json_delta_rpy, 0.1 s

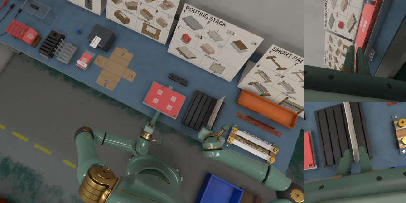R 489 -77 127, 52 2 -85, 5 -100 0, 17. L 436 195 43, 100 4 -5, -5 -1 -100, 6. Base. Camera 290 151 1101, 18 9 -98, 48 -87 0

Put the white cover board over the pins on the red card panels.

{"right": {"grip": 0.00}, "left": {"grip": 0.07}}
